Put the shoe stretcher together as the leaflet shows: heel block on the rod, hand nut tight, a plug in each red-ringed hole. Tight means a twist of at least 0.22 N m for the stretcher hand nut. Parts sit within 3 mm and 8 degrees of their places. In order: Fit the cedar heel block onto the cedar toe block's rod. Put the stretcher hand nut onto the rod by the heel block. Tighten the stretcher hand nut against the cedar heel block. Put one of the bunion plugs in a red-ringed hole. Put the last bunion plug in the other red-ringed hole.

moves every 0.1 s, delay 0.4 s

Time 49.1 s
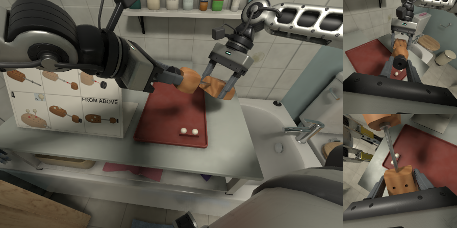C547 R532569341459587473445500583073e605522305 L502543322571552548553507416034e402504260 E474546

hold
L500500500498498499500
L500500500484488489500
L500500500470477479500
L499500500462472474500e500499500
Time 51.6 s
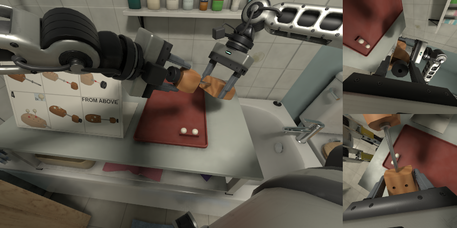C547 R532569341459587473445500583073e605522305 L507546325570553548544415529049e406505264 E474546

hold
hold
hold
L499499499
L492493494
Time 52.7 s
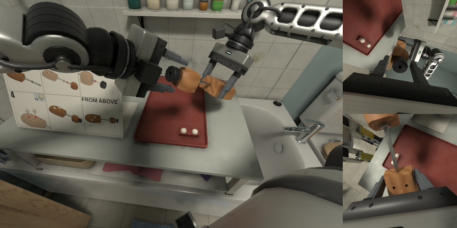C547 R532569341458587473445500583073e605522304 L505545323570552548544415529057e403505261 E474546

L501500499464473475496
L500500500464473475496
L500500500464474475500e501498500
L500500500464474475500
L500500500464473476500
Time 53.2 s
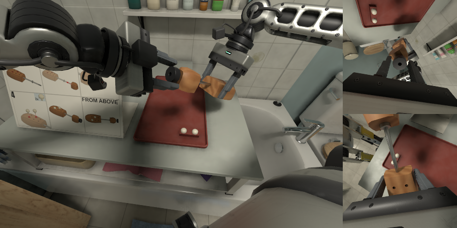C547 R532569341458587473445500583073e605522305 L503543322570552548493438578045e402503260 E474546

L500500500464473476500
L500500500464473475500
L500500500464473475500e501497499
L499500499464473475500
L500500499464473475500e502495499
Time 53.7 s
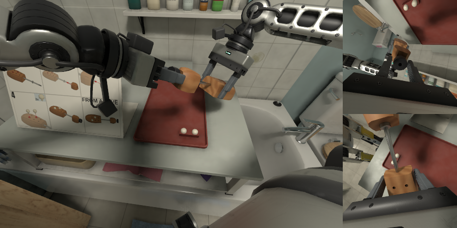C547 R532569341458587473445500583073e605522305 L503543322571552548436519574041e402502260 E474546

L500500500464473475500
L500500500464474475500e502495499
L500500500466475477500
L500499500479484485500
L500500500492494494500
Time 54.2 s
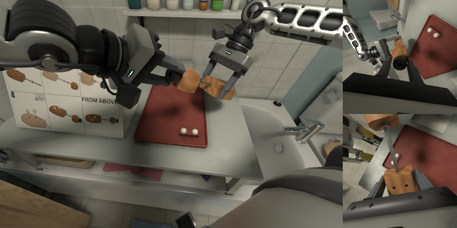C547 R532569341458587473445500583073e605522305 L503543322571552548438578506041e403501259 E474546

hold
L500500500
hold
hold
hold
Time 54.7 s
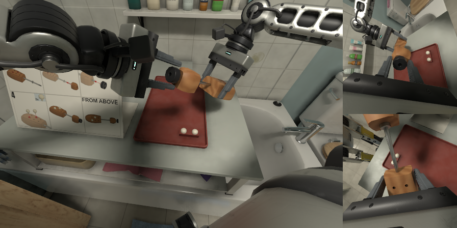C547 R532569341458587473445500583073e605522305 L503543322571552548472583453041e403499259 E474546

hold
L500500499
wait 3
L500499500500500500496
hold
L500500500500500500496
L500500500500500500496
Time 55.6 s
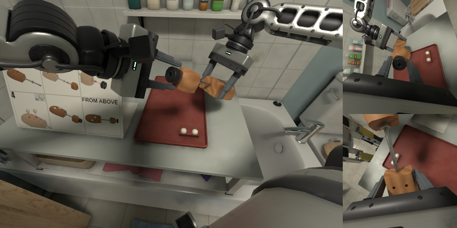C547 R532569341458587473445500583073e605522305 L503543322571552548472583452041e403499259 E474546

L500500500500500500496
hold
L500500500509507506500
L500500500524518517496
L500500500536526525500
L501500499540529528500
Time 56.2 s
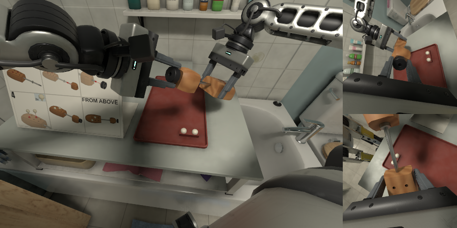C547 R532569341458587473445500583073e605522305 L503543322571552548472583452034e403499259 E474546

L501501499540530528500
L500501499539530528500e500502501
L500501499539530528500
L500500499540530528500
L501500500540530528500
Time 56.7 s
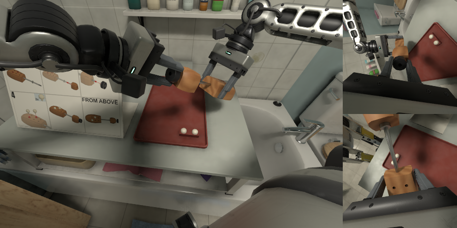C547 R532569341458586473445500584073e605522304 L503543322570552549439579506034e403501260 E474546

L501500500540530528500
L501500499540530528500e500500500
L500501499540531528500
L501501499540531528500
L501501499540530528500e500501501
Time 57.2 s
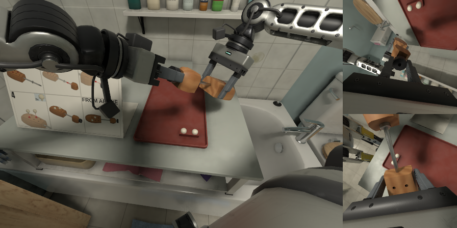C547 R532569341458587473445500583073e605522304 L503543322571552548435520574034e402503260 E474546

L501500498540530528500
L501501498539530529500
L501501498539530529500
L501502499539531529500
L501501499539531529500
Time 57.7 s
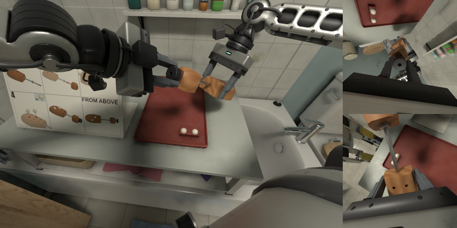C547 R532569341458587473445500583073e605522304 L503543322570551549500431573034e402503260 E474546

L500501499539530529500e501498500
L500501499539530529500
L500502499540530529500
L500501499540529529500e501498500
L500501499540529529500
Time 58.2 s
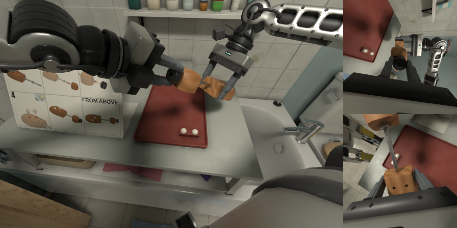C547 R532569341458587473444499583073e605522304 L503543322571551549561421494034e402504260 E474546

L500500499531523523500
L500501500515512512500
hold
hold
hold
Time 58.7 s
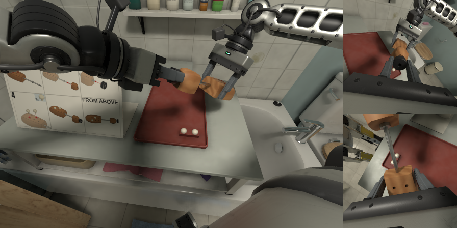C547 R532569341459587473444499583073e605522305 L503543322571551549561490422034e402504260 E474546

L500501499500500500510
L500501499500500500507
hold
hold
L500499500491494494500
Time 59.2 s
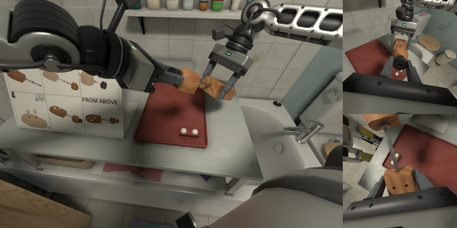C547 R532569341459587473445500583073e605522305 L503543322571552548553507416034e402504260 E474546

L500499500476482484500e501497499
L500499500464473476500
L500499500460471473500
L500500500460470472500e500500500
L499501500460470472500
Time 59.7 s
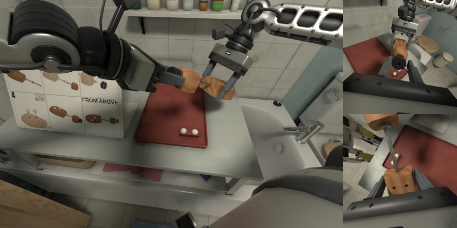C547 R532569341458587473445500583073e605522305 L503544322571552548559495419041e402504260 E474546

L500500499460470472500e500500500
L500500500460470472500
L500500500460470472500e501498500
L500500500460471472500
L500499500460471472500e500498499
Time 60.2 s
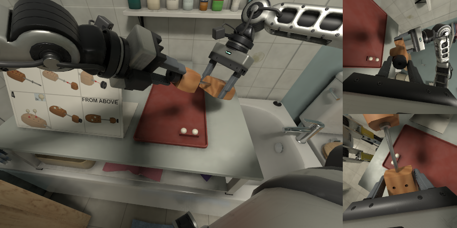C547 R532569341458587473445500583073e605522305 L503543322570552548565425488041e402504260 E474546

L500500500460470472500
L500500500460470473500
L500500499459470473500e501499500
L500500500459470472500
L500500500460470472500
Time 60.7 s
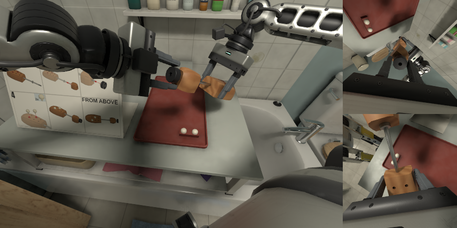C547 R532569341458587473445500583073e605522305 L503543322571552548506428569041e402504260 E474546

L500500500460470472500e501496499
L500499500460470472500
L500500499460471473500
L500500499460471473500
L500500500460470472500
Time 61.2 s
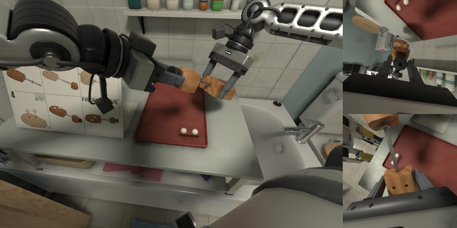C547 R532569341458587473445500583073e605522305 L503543322571552548447495584041e402503260 E474546

L500500500460470472500
L500500500460470473500e502494499
L500500500460470473500
L500500500469477478500
L500500499484488489500
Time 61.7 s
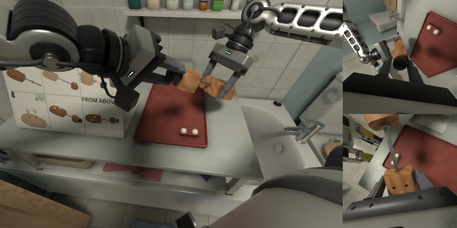C547 R532569341458587473445500583073e605522305 L503543322571552548436576513041e403502260 E474546

hold
hold
hold
L500500500500500500496
hold
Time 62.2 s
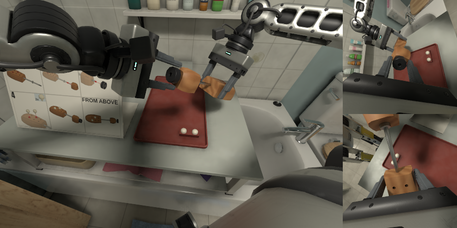C547 R532569341458587473445500583073e605522304 L503543322571552548472583452041e403501260 E474546

hold
L500500500500500500496
hold
L500500500500500500496
hold
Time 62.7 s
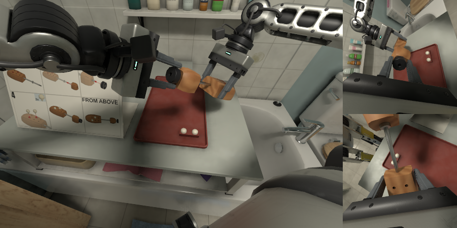C547 R532569341458587473445500583073e605522305 L503543322570552548472583452037e403500260 E474546

hold
L500500500509507506500
L500500500524518517500e500500500
L500500500536527525500
L501500500540530527500
L500501499540530528500
L500501499540530528500
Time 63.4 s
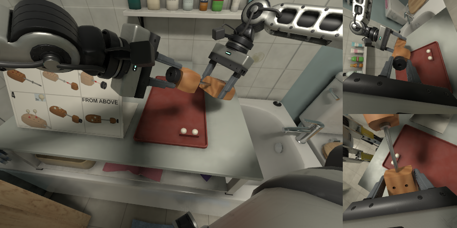C547 R532569341458587473445500584073e605522305 L503543322571552548463585462034e403501260 E474546

L500501499540530528500e500501500
L500500500539530528500
L501500500540530528500
L501500499540530528500
L501500499540530528500e500499500
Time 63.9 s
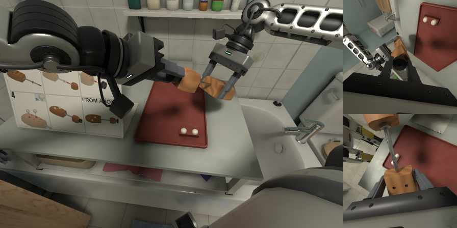C547 R532569341458587473445500583073e605522304 L503543322571551548429552549034e402502260 E474546

L501500499540530528500
R500499500500500499500 L501500499540531528500
L501501499540531528500
L501501499539530528500e500501501
L501501498539530528500
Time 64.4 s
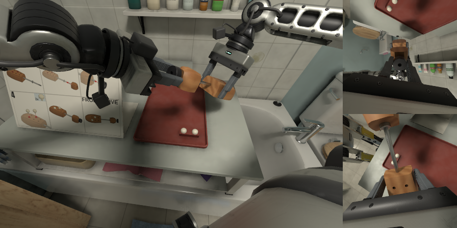C547 R532569341458587473445500583073e605522304 L503543322570552549464467587034e402503260 E474546

L501501498539531529500
L501502498539531529500e500500500
L501502499539530529500
L501501499539530529500
L500501499539530529500e501498500
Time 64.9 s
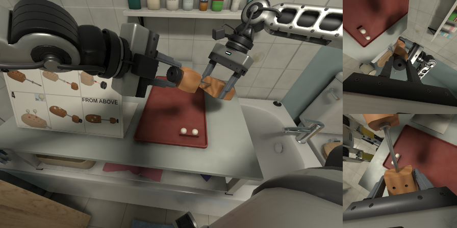C547 R532569341459587472444500583073e605522305 L503543323570551549528416547034e402503260 E474546

L500502499540530529500
L500501499540530529500
L500501499540529529500e501498500
L500501500531523522500
L500501500516512512500
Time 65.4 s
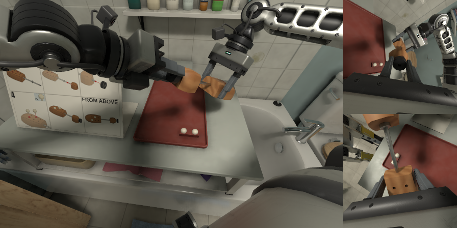C547 R532569341459587473444500583073e605522305 L503543322571551548571448452034e402503260 E474546

hold
hold
L500500499499500500510
L500500499499500500507
L500500500
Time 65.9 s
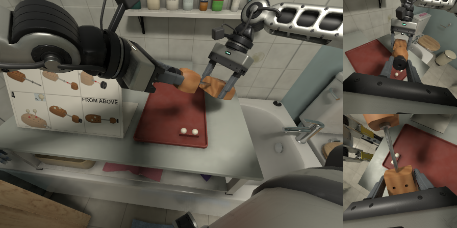C547 R532569341459587473444500583073e605522305 L503543322571552549553507415034e402503260 E474546

hold
L500500500497498498500
L500500500484488489500
L500499500469477479500e501498500
L500499500462471474500
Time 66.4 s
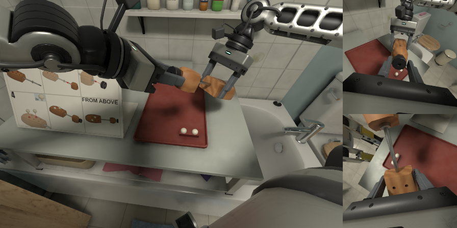C547 R532569341459587473445500583073e605521305 L503543322571552548553506415041e402503260 E474546

L500500500460470473500
L500501499460470472500
L500500500460470472500e500500500
L500500500460470472500
R500499500500500501500 L500499500460470472500e501499500
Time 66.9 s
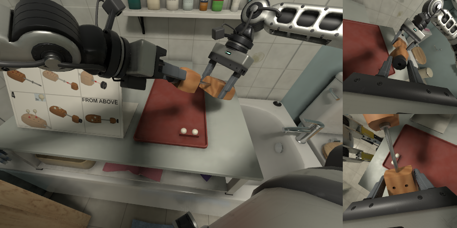C547 R532569341459587473445500583073e605522305 L503543322570552548570463439041e403503260 E474546

L500500500460470472500
L500500499460471472500e500499499
L500500500460471472500
L500499500460470472500
L500500500460470472500
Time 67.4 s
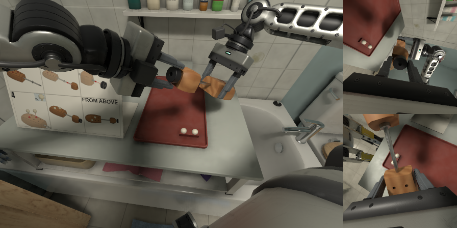C547 R532569341458587473445500583073e605522305 L503543322570552548541415533041e403503261 E474546

L500500499460470472500e501498500
L500500500459470472500
L500500500460471473500e500497499
L500500500460471473500
L500499500460470472500
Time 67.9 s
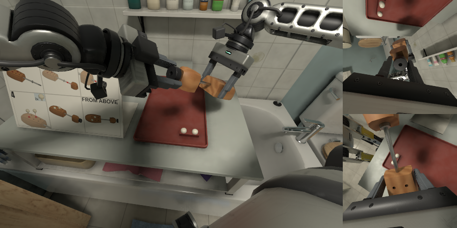C547 R532569341458587473445500583073e605522305 L503543322571552548470460587041e402503260 E474546

L500500500460470472500
L500500500460470473500e501496499
L500500499459470473500
L500500499459470472500e501496499
L500500500460470472500
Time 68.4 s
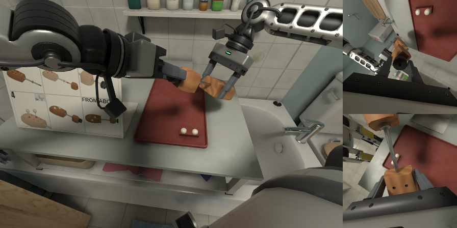C547 R532569341458587473445500583073e605522305 L503543322571552548430546554041e403503260 E474546

L500500500463472474500
L500500500476482484500
hold
L500500500499499499500
hold
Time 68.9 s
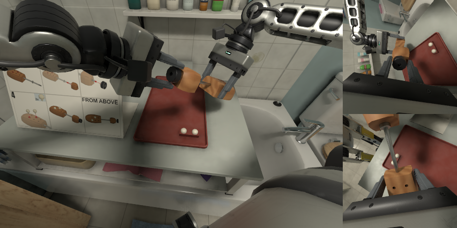C547 R532569341458587473445500583073e605522305 L503543322571552548459585468041e403501260 E474546

hold
L500500500500500500496
hold
L500500500500500500496
hold
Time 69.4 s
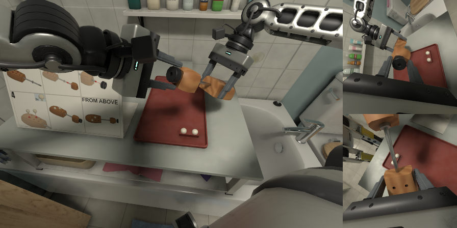C547 R532569341458587473445500583073e605522305 L503544322571552548472583452041e403501260 E474546

L500500499500500500496
hold
L500500499503502502500
L500500500516513511500
L500500500531524522500e500500500
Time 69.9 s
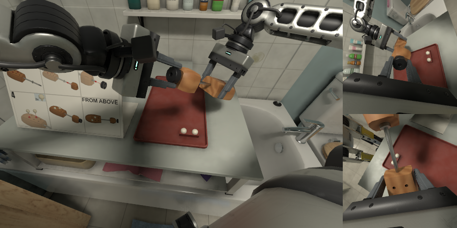C547 R532569341458587473445500583073e605522305 L503543322571552548472583452034e403501260 E474546

L500500499538529527500
L501500499540530528500
L500501499540530528500
L500501499540530528500e500501500
L500500499539530528500
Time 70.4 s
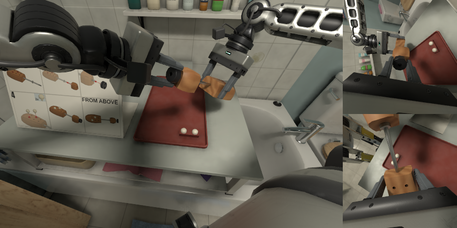C547 R532569341458587473445500584073e605522304 L503543322571552548452585478034e403501260 E474546

L500500499540530528500
L500500499540530528500
L500500499540530528500e500500500
L500500499540530528500
L501500499540530528500
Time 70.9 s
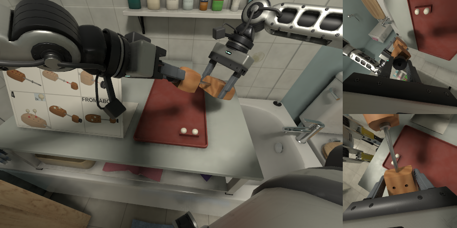C547 R532569341458586472445500583073e605522305 L503543322571552548431536563034e403502260 E474546

L501501499540530528500
L501500499539531528500
L500500498539531528500e500499500
L500501498539531528500
L501501498540530529500
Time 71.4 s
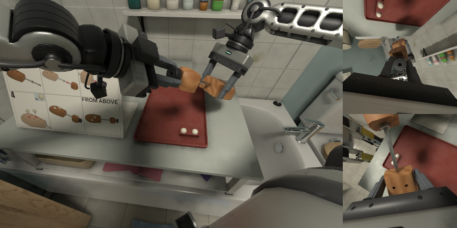C547 R532569341458586472445500583073e605522305 L503543323570552549478451584034e403503260 E474546

L500501499539530529500
L500501499539530529500
L500501499539530529500e501498500
L500501499540530529500
L500501499540530529500
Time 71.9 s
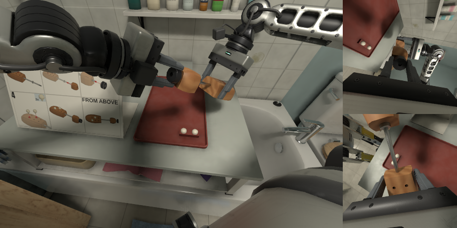C547 R532569341458586472444499583073e605522304 L503543322570551549553416512034e402503261 E474546

L500501499540530529500
L500500499537527527500e502496499
L500500500523517517500
L500500500509507507500
hold
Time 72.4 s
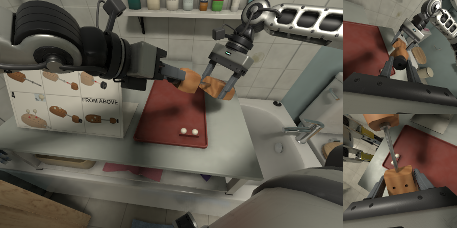C547 R532569341458587473444499583073e605522305 L503544322571552548567472431034e402504261 E474546

hold
L500500499499500500510
L500501499499500500507
hold
L500500500
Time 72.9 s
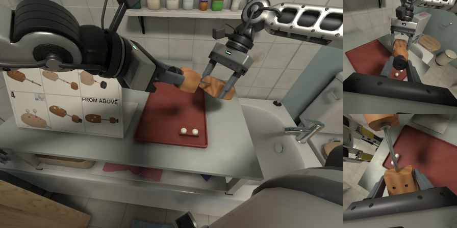C547 R532569341458587473445499583073e605522305 L503543323570552549553507416034e403503261 E474546

L500499500498498498500
L500499500484488489500
L500500500469477479500e500498500
L500500500461471474500
L500500499460470472500
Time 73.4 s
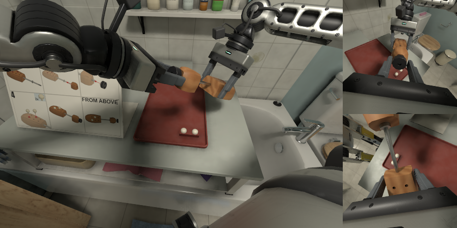C547 R532569341458587473445500583073e605522305 L503543322570552548553506416041e403503261 E474546

L500500500460470472500e500501500
L500500500460471472500
L500500500460471472500
L500500500460470472500e500498499
L500500500460470473500
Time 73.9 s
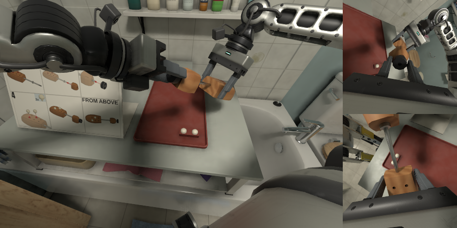C547 R532569341458587473445500583073e605522305 L503544322570552548571441462041e403504261 E474546

L500500499460470473500
L500500499460470472500e500499500
L500499500460470472500
L500499500460470472500e501499500
L500500500460470472500
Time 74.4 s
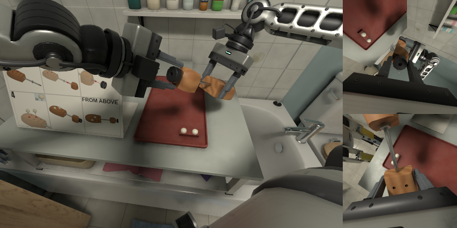C547 R532569341458587473445500583073e605522305 L503544322570553548529418549041e403503261 E474546

L500500499460471472500e501498499
L500500500460471472500
L500500500460470472500
L500500500459470473500
L500500500460470473500
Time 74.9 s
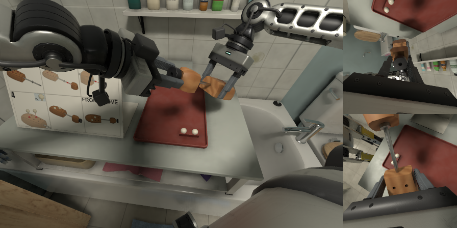C547 R532569341458587473445500583073e605522305 L503543322571552548458477588041e403503261 E474546

L500500500460470472500e501496499
L500500499460470472500
L500500499460470472500
L500500500460470472500e501498500
L500500500462473474500
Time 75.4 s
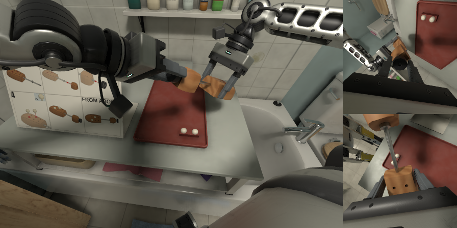C547 R532569341458587473445500583073e605522305 L503543322571552548429553547041e403502260 E474546

L500500500476483484500
L500500500491493494500
hold
hold
L500500500500500500496
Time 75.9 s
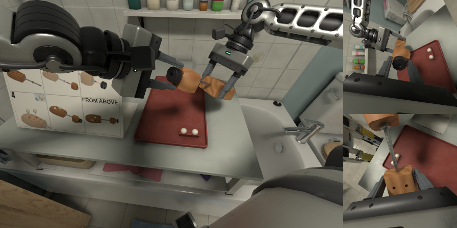C547 R532569341458587473445500583073e605522305 L503544322571552548469584456041e403502260 E474546

hold
L500500500500500500496
hold
L500500500500500500496
hold
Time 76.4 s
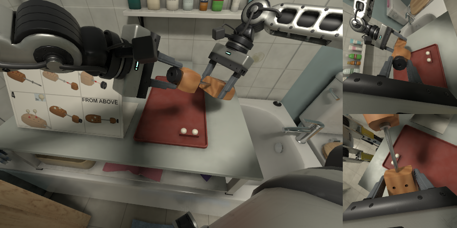C547 R532569341458587473445500583073e605522305 L503544322571552548472583452037e403502260 E474546

L500500500503502502500
L500500500516512511500
L500500499530523521500e500499499
L500500499537528526500
L500500499539529527500
L500500499539529527500
